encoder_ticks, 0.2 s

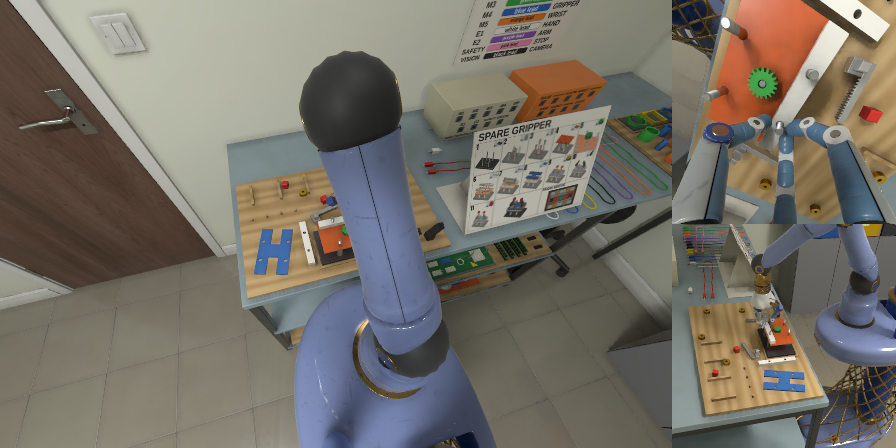R joints -25 27 -37 120 23 45 -26, 426 -40 88, -8 2 -100, 100 -3 -8, 13, tips 0 -24 147, 10 6 144, -5 6 145. Torso joints 517. Base. Head -15 57. Camera 7 133 727, 52 -14 -84, -27 -96 0
1764,2358,1624,3412,2311,2563,1757,13,0,-24,147,10,6,144,-5,6,145,517,0,0,2048,1872,2699

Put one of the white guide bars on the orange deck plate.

1765,2359,1625,3412,2312,2562,1756,15,0,-26,147,12,7,144,-6,6,145,516,0,0,2048,1873,2699
